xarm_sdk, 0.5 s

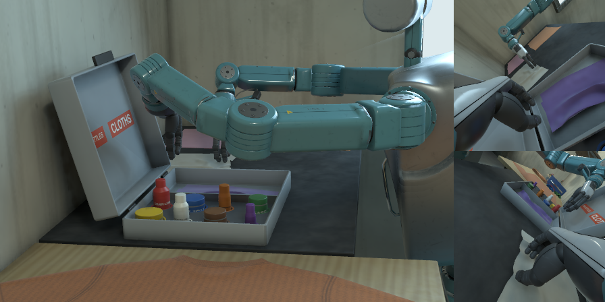R 661 -72 31, 0 0 -100, -18 98 0, 39, tips 15 20 124, 21 74 126, 4 74 125. L 644 244 123, 0 0 -100, -31 95 0, 22, tips 15 -28 124, 21 -65 125, 4 -66 125. Base. Camera -146 1637 540, 41 -88 -25, -91 -42 -3
right.set_servo_cartesian([661.4, -72.0, 31.5, -179.9, 0.0, -169.9])
right.set_gripper_position(347)
right.move_thumb(15.1, 19.6, 124.5)
right.move_index(21.2, 73.7, 125.7)
right.move_middle(4.0, 74.0, 125.1)
left.set_servo_cartesian([643.9, 243.9, 123.1, 180.0, -0.3, -162.1])
left.set_gripper_position(195)
left.move_thumb(15.4, -28.5, 124.4)
left.move_index(21.0, -65.3, 125.4)
left.move_middle(4.1, -65.8, 125.1)
base.move(0.0, 0.0, 0.0)

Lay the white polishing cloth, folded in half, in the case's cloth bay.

right.set_servo_cartesian([661.6, -71.3, 20.0, -180.1, 0.0, -169.9])
right.set_gripper_position(343)
right.move_thumb(15.2, 19.5, 124.5)
right.move_index(21.1, 73.3, 125.6)
right.move_middle(4.0, 73.9, 125.2)
left.set_gripper_position(202)
left.move_thumb(15.1, -28.2, 124.3)
left.move_index(21.2, -65.2, 125.1)
left.move_middle(4.2, -65.2, 125.0)
base.move(0.0, 0.1, 0.0)
